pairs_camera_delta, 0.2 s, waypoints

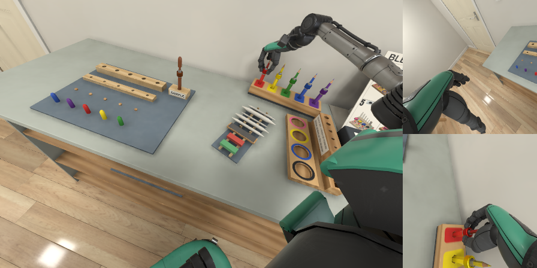R 273 -273 669, 2 58 82, -52 -69 50, 16, tips 15 31 124, 24 61 125, 7 63 126, -10 40 65, -21 39 59. L -441 -157 -34, -12 64 76, 75 55 -36, 96, tips 15 12 123, 21 -106 124, 4 -106 125, -13 -107 122, -28 -104 102. Base. Head -32 39. Camera 1214, 11 -64 -76

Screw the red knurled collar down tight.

R: position x=-2 y=+0 z=+0 rotation rx=-2.7 ry=+14.8 rz=+18.1 grip=-16 thumb thumb_x=+2 thumb_y=+11 thumb_z=-4 index index_x=-1 index_y=-5 index_z=-1 middle middle_x=-1 middle_y=-7 middle_z=-3 ring ring_x=+0 ring_y=+0 ring_z=-3 little little_x=+1 little_y=+1 little_z=-3 | L: position x=+0 y=+0 z=+0 | base forward=+0 left=+0 turn_left=+0.0 | head pan=+0.0 tilt=-0.1
